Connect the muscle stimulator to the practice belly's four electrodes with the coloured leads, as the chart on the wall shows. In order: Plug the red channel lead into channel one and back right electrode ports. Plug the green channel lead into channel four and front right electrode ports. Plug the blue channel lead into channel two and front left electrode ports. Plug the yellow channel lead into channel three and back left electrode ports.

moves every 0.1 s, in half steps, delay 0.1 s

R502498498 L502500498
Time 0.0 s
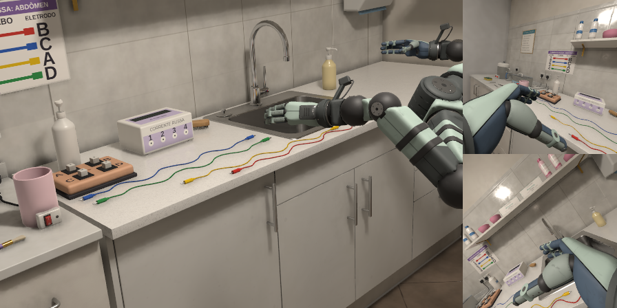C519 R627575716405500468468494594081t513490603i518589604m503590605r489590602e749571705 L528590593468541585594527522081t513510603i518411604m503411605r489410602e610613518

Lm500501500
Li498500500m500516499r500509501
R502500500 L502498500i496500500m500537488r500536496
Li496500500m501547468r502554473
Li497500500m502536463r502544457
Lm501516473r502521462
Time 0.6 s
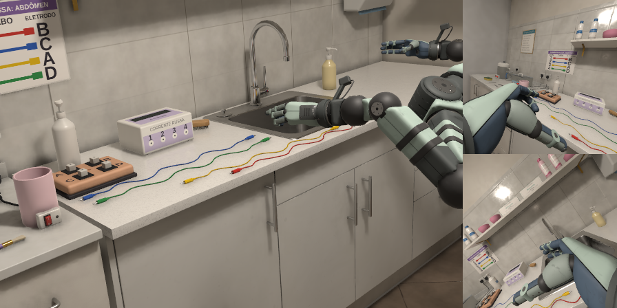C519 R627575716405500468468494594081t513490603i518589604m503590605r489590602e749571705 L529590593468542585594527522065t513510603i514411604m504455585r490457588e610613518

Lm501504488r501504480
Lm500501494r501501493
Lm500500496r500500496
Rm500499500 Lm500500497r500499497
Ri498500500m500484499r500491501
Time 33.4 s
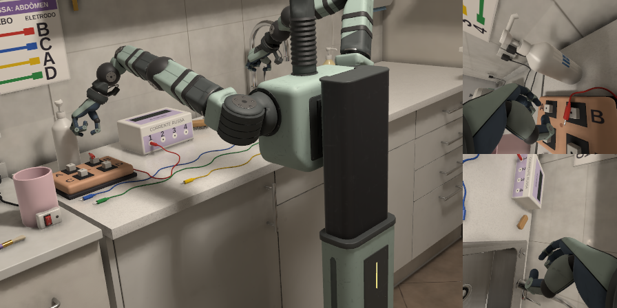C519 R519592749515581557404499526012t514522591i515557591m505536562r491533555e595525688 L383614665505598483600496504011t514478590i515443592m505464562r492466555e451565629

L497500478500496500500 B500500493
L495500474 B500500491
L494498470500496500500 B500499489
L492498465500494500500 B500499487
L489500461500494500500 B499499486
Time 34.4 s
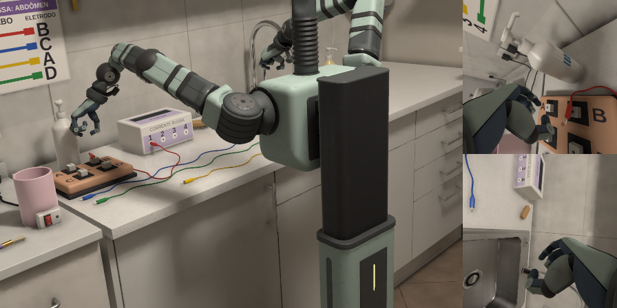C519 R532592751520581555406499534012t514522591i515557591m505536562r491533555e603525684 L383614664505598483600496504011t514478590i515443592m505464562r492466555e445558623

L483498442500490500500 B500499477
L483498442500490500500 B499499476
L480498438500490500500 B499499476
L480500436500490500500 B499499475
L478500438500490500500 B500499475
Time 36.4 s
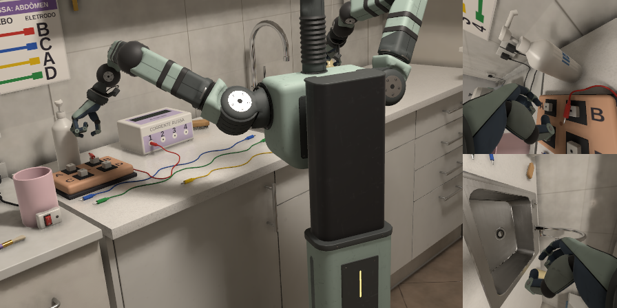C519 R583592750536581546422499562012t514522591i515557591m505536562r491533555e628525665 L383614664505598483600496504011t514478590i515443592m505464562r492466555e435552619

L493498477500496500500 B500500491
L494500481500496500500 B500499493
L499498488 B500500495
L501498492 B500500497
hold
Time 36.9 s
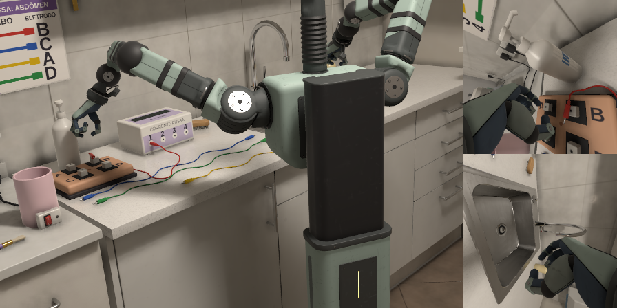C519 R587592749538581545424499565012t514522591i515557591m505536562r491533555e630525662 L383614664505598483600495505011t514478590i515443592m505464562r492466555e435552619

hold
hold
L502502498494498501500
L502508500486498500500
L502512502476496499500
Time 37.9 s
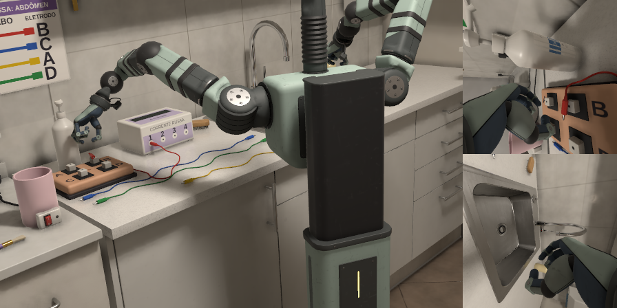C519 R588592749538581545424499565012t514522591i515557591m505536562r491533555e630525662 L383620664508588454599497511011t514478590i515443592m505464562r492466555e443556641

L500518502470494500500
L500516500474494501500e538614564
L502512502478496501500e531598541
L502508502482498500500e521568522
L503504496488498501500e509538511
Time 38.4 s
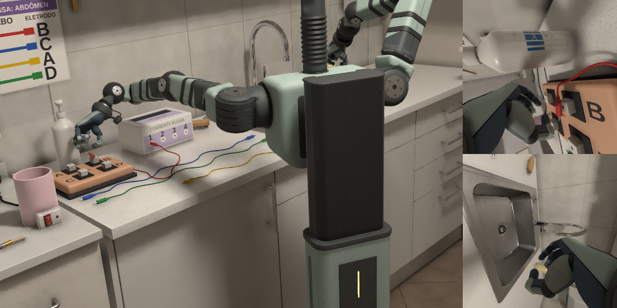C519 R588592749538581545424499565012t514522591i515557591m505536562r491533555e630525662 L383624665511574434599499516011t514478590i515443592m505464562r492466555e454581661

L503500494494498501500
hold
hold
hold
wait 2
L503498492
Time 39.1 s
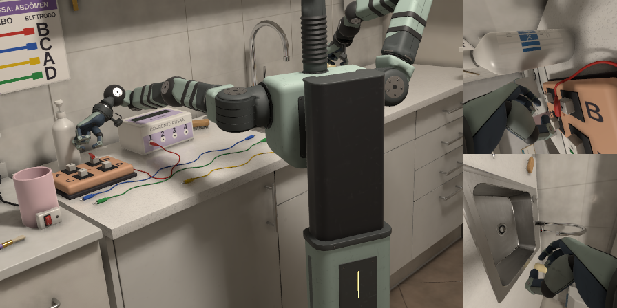C519 R588592749538581545424499565012t514522591i515557591m505536562r491533555e630525662 L383625665512571431599500517011t514478590i515443592m505464562r492466555e455586662

L505498491
hold
hold
hold
L504510500
L506522501e507504505
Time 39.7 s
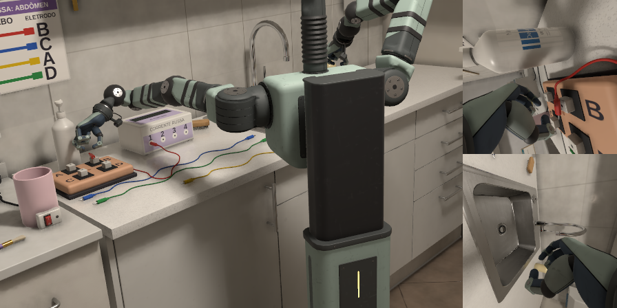C519 R588592749538581545424499565012t514522591i515557591m505536562r491533555e630525662 L383625665512571431599500517011t514478590i515443592m505464562r492466555e455585662

L506526503e509506505
L506524501e506508503
L506522497500498500500e504510503
L503518496e502508504
Le504504500
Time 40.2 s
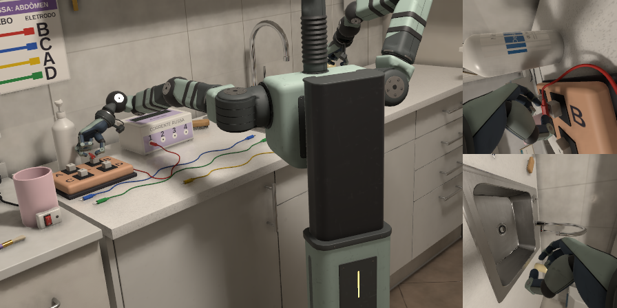C519 R588592749538581545424499565012t514522591i515557591m505536562r491533555e630525662 L384631666512571431598500518011t514478590i515443592m505464562r492466555e456586663

hold
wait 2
Lt501501501
Li500503500
L502500498t501500500i501505500
hold
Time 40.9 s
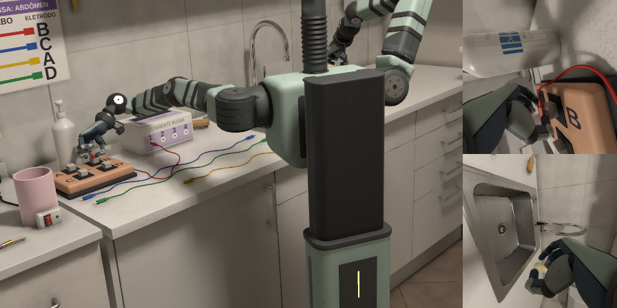C519 R588592749538581545424499565012t514522591i515557591m505536562r491533555e630525662 L384632666513571431598500518011t514478590i515445592m505464562r492466555e456586663

Li501505500
Li500505500
Li500505500
Li500505500
Li501505500
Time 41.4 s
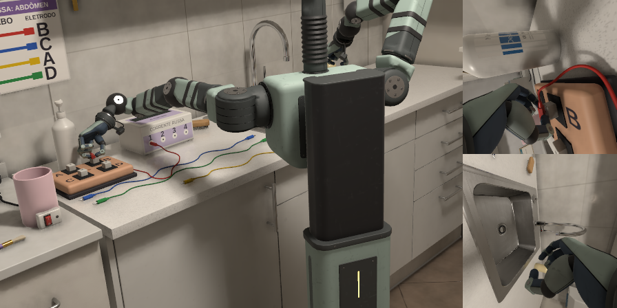C519 R588592749538581545424499565012t514522591i515557591m505536562r491533555e630525662 L384632666513571431598500518007t514477590i515452592m505464562r492466555e456586663

Li500501500
Lt501492498i501507495m500500499r500500499
Lt502484494i503514490m500500497r500500497
Lt503479490i505518485
Lt503482491m500500497
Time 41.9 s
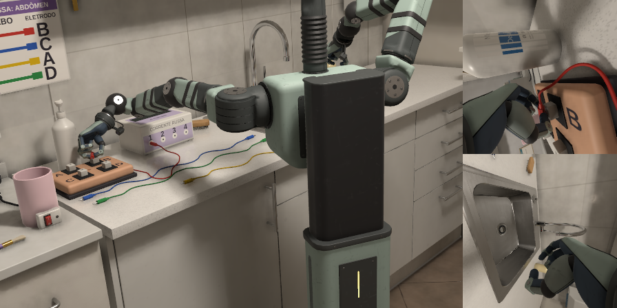C519 R588592749538581545424499565012t514522591i515557591m505536562r491533555e630525662 L384632666513571431598500518002t514473590i516454592m505463560r492466554e456586663

Lt504481489i505520484m500500497r500500498
Lr500500498
Lm500500497r500500498
hold
Lm500500497r500500498
hold
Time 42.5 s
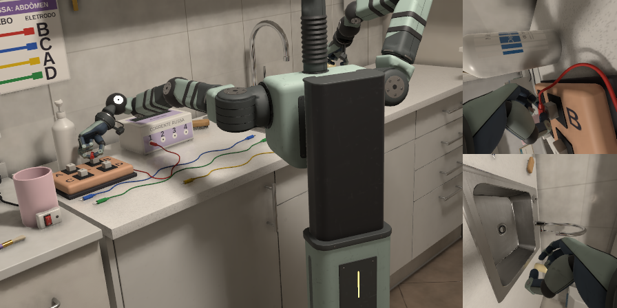C519 R588592749538581545424499565012t514522591i515557591m505536562r491533555e630525662 L384632666513571431598500518001t514473590i515453592m505463555r492466550e456586663

hold
L505480495502502500500m500499499r500499498
L505458493506502499500e508438501
L505438489518504500500e502386486
L506436483528506501500t502485491i504517488m500499499r500499499e495358460
L506444481536508500500t501489494i503513491m500499498
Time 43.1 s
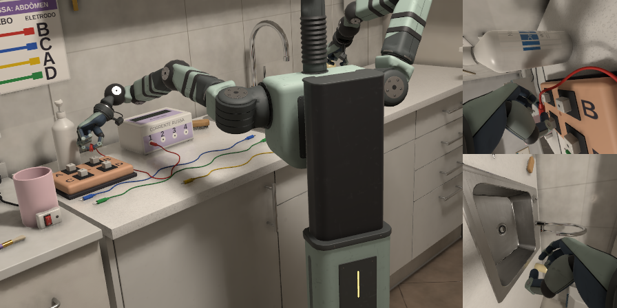C519 R588592749538581545424499565012t514522591i515557591m505536562r491533555e630526662 L384624665511576436599499516002t515473590i516454592m505462553r492465547e457573662

L504458479538508499500t500492496i502511494
L502468482538508499500r500499499
L500472484538508499500m500500501
L500474484538508499500
L502476482538506499500
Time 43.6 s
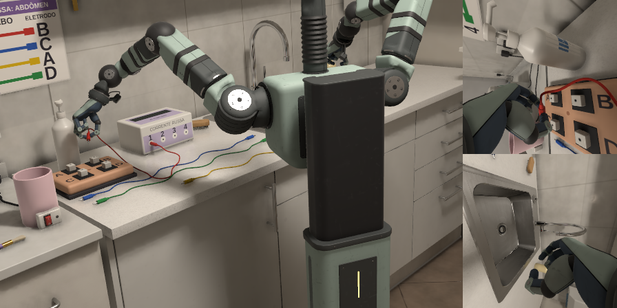C519 R588592749538581545424499565012t514522591i515557591m505536562r491533555e630525662 L384614661508593464600495508003t514474590i516455593m505462552r492464546e452543640

L502478482540506499500
L502482480538508499500
L502484480538508499500
L500486484536508500500e488494405
L499490488530506500500e529468460
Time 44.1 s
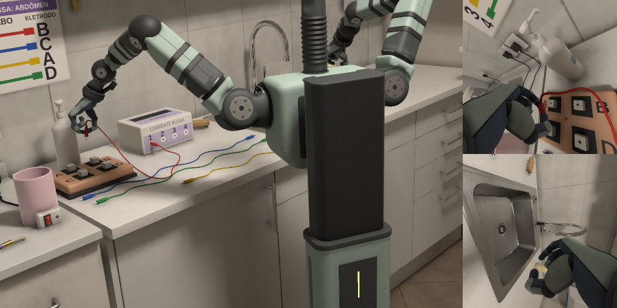C519 R588592749538581545424499565012t514522591i515557591m505536562r491533555e630525662 L384609657506600498600494499003t514474590i516455593m505462553r492463546e446535612

L501492488522504501500e557450507
L505488487518502500500t503490495i502511492r500500501e550458514
L505490489520502500500e535474506
L500492486526504499500t503491495i502510493e531480504
L498490480532506500500e529482505
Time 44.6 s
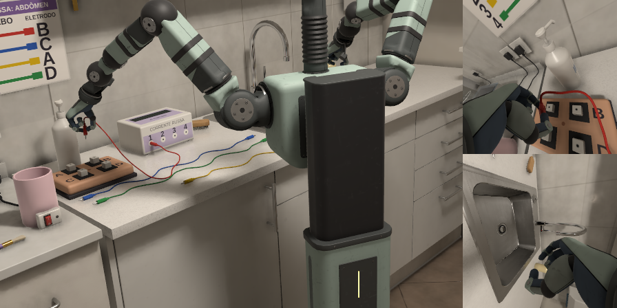C519 R588592749538581545424499565012t514522591i515557591m505536562r491533555e630525662 L383607655506598518600495494003t515474591i516455592m505462553r492463547e455527607

L497488478536508500500t501490495e518488500
L500488480540508499500e503496494
L500490484540508499500e493504491
L500490484536506500500t500491495e486508488
L500492486528506501500e484510488
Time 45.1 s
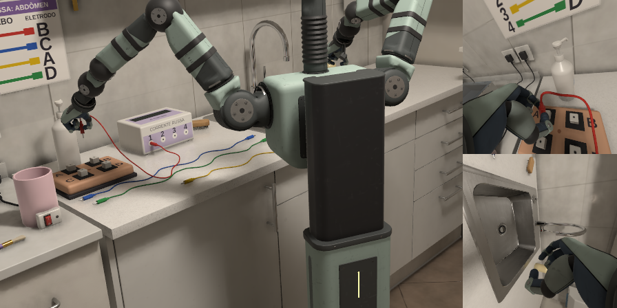C519 R588592749538581545424499565012t514522591i515557591m505536562r491533555e630525662 L383604651508588547599498486003t515474590i516455592m505462553r492463547e459524607

L501492490522504499500i502510494e485508490
L501496494514502500500e489506493
hold
hold
hold
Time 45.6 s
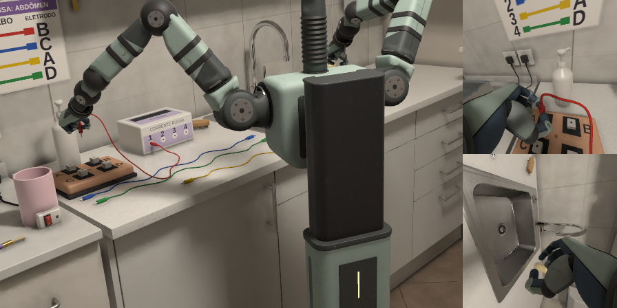C519 R588592749538581545424499565012t514522591i515557591m505536562r491533555e630525662 L382603650509581558599501484003t514474590i516455592m505462553r492463547e456526604

hold
hold
L502498500
L502498502
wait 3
L504502514502500498500e498504520
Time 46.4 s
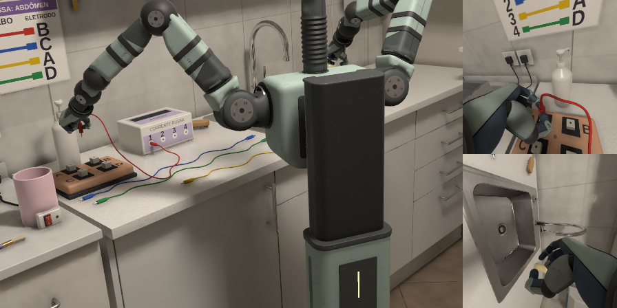C519 R588592749538581545424499565012t514522591i515557591m505536562r491533555e630525662 L382603651509581558599500484003t514474590i516455592m505462553r492463547e456526604

L506506534506500497500e495508539
L509512559511500495500e491514560
L511520571513498494500e486520570
L509538561511498495500e482530565
L507552541508498497500e473534542
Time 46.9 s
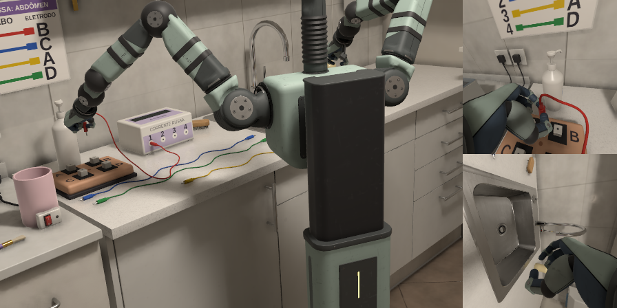C519 R588592749538581545424499565012t514522591i515557591m505536562r491533555e630525662 L384606662512576563599498484003t514474590i516455592m505462553r492463547e455529615

L502560516e466536520
L500560500502500500500e465534510
L502550496
L502534500
hold
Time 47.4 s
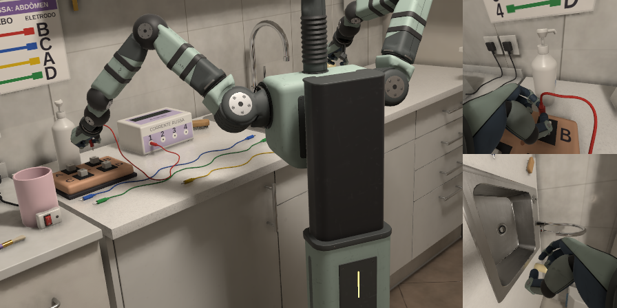C519 R588592749538581545424499565012t514522591i515557591m505536562r491533555e630525662 L384621667513574566599497484003t514474590i516455593m505462553r492463547e447537621

L504504498t502491496
hold
hold
hold
L504500502501500506500
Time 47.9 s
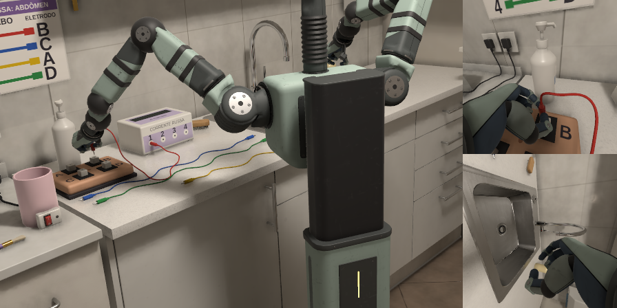C519 R588592749538581545424499565012t514522591i515557591m505536562r491533555e630525662 L384623668513574566599497484003t514474590i516455592m505462553r492463547e446538621

L506502503499500510500
L506506503499500508500
L504506502500500504500
L502506498
L502506498
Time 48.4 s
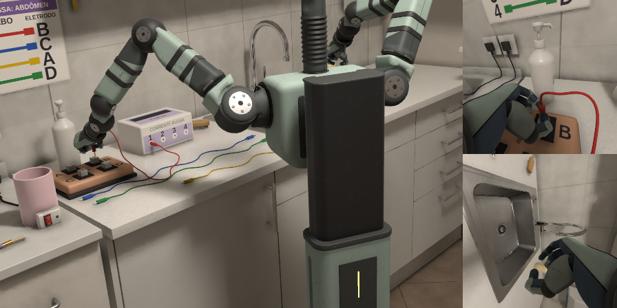C519 R588592749538581545424499565012t514522591i515557591m505536562r491533555e630525662 L385624668510574566599502484003t514474590i516455592m505462553r492463547e446538623

L502506498
L502506498
L502504498
Lt502489494i501511492
Lt502487493i502513491
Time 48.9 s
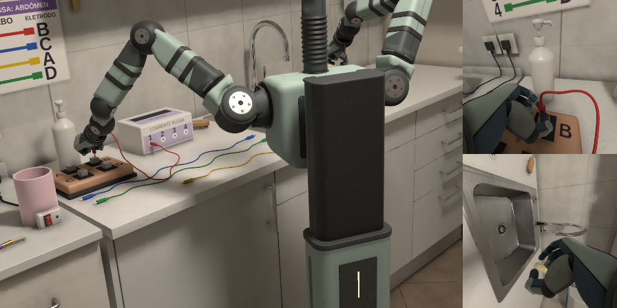C519 R588592749538581545424499565012t514522591i515557591m505536562r491533555e630525662 L385626668509574566599502484003t515474590i516455592m505462553r492463547e445539623

Lt502485491i502515489
L502504498500500502500t503482490i503517487
L504508498500500504500t503480488i504519485
L503514496501498508500
L503520496501492508500
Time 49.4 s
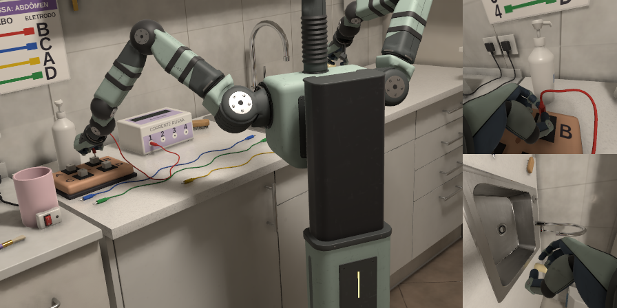C519 R588592749538581545424499565012t514522591i515557591m505536562r491533555e630525662 L384626669508574567599504484003t516474590i516455592m505462553r492463547e445540623

L503524496499486506500
L503526496498482504500
L503524496498482500500
L502520496500502498500
L501518494498524498500t496482489
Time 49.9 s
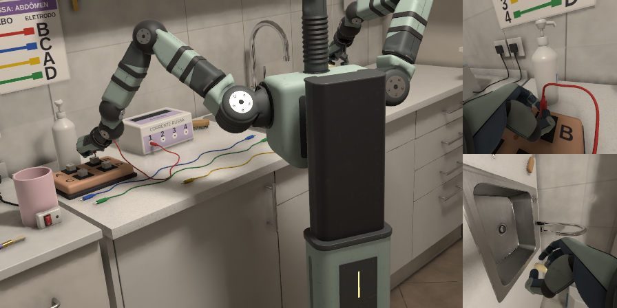C519 R588592749538581545424499565012t514522591i515557591m505536562r491533555e630525662 L384628669496573568599510495001t521472589i516455592m505462553r492463547e446540626

L501518492498534498500
L501518492498532496500
L503518490498508496500
L505518489498484498500
L507514489498480498500
